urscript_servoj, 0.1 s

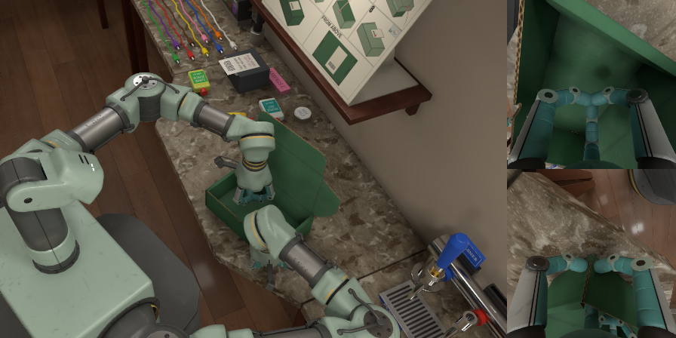R joints 76 36 -88 127 -152 108 131, 440 -115 19, 26 6 -96, -26 97 -2, 11, tips 0 -15 130, 10 7 131, -10 6 128. L joints 86 17 -92 89 -127 105 96, 518 39 40, 0 -1 -100, 54 84 -1, 0, tips 0 7 130, 5 -3 130, -7 -3 129. Torso joints 314. Base. Camera -51 -444 1075, 48 41 -77, 71 -70 7
servoj([1.3308, 0.6254, -1.5291, 2.2103, -2.6612, 1.8849, 2.2785]) # right
rq_move(236) # right
set_thumb([0.000, -0.015, 0.130]) # right
set_index([0.010, 0.007, 0.131]) # right
set_middle([-0.010, 0.006, 0.128]) # right
servoj([1.5041, 0.2984, -1.5976, 1.5483, -2.2126, 1.8296, 1.6777]) # left
rq_move(255) # left
set_thumb([0.000, 0.007, 0.130]) # left
set_index([0.005, -0.003, 0.130]) # left
set_middle([-0.007, -0.003, 0.129]) # left
set_torso([0.314])
set_base([0.000, 0.000, 0.0000])

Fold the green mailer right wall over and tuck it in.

servoj([1.3299, 0.6265, -1.5280, 2.2118, -2.6622, 1.8830, 2.2793]) # right
rq_move(255) # right
set_thumb([0.000, -0.008, 0.126]) # right
set_index([0.009, 0.007, 0.130]) # right
set_middle([0.000, -0.005, 0.114]) # right
servoj([1.5139, 0.2646, -1.5637, 1.5213, -2.1958, 1.8268, 1.6873]) # left
rq_move(254) # left
set_thumb([0.000, 0.006, 0.133]) # left
set_index([0.005, -0.002, 0.133]) # left
set_middle([-0.007, -0.003, 0.133]) # left
